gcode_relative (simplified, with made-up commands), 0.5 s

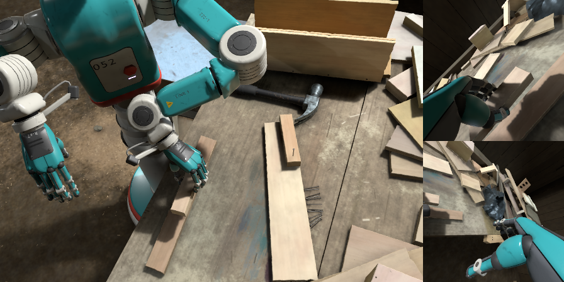R 360 -120 216, 0 0 -100, 100 0 0, 63, tips 10 -8 81, 14 69 82, 3 70 83, -8 70 80, -19 69 68. L 376 47 65, 22 -14 -97, -74 -67 -7, 23, tips 10 -14 82, 14 -48 83, 2 -46 83, -8 -45 80, -18 -43 73. Camera 725 37 690, -56 11 -82, 37 92 -12

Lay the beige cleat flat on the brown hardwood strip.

T2 G91 G1 X-5.4 Y-11.7 Z-35.1 A0.1 B0.1 C-1.1 S8.0
